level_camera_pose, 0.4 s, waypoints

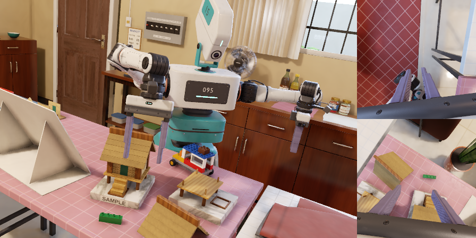R -52 385 796, -2 97 -25, -99 0 10, 83. L 556 463 1208, 0 100 0, -32 0 -95, 27. Base. Camera 1371, 4 31 95, 99 -13 0
R487596449498597475401500510083 L639616552500600500468500405027 B500500500

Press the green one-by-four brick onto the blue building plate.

R472620436498596474401500510083
